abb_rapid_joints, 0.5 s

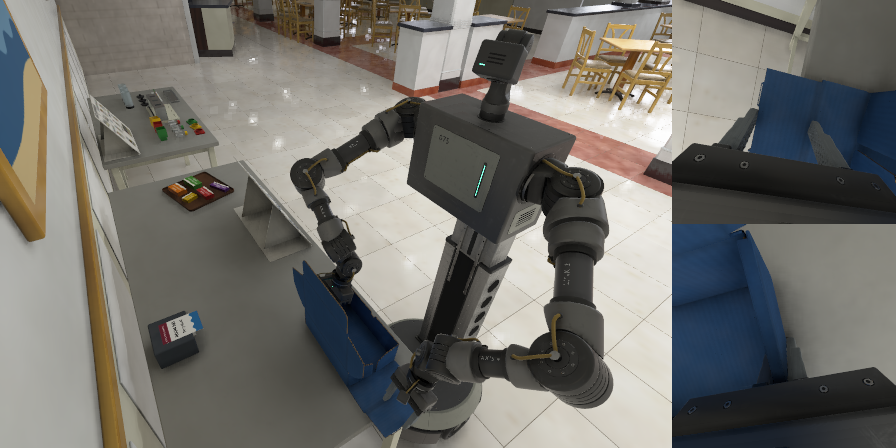R joints 69 13 -120 96 -54 -40 -9, 452 -116 798, 29 -1 -96, -2 -100 0, 9. L joints 69 39 -120 102 -33 -38 -41, 476 262 805, 34 -6 -94, -1 -100 6, 71. Torso joints 859. Base. Camera 867 529 1764, -44 -66 -62, -84 54 3
T_ROB_R: MoveAbsJ [69.1,12.9,-119.9,95.7,-54.4,-40.4,-8.7], vmax, fine, tool0;
T_ROB_R: g_MoveTo 9.4;
T_ROB_L: MoveAbsJ [68.8,38.8,-119.9,101.7,-32.7,-38.5,-40.6], vmax, fine, tool0;
T_ROB_L: g_MoveTo 71.3;
Set_torso [859.3];
Set_base [0.0,0.0,0.0];

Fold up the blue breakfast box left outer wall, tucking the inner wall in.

T_ROB_R: MoveAbsJ [67.7,12.7,-121.3,95.5,-51.9,-44.5,-9.7], vmax, fine, tool0;
T_ROB_R: g_MoveTo 7.5;
T_ROB_L: MoveAbsJ [73.8,35.9,-118.0,108.0,-43.0,-39.9,-29.4], vmax, fine, tool0;
T_ROB_L: g_MoveTo 69.6;
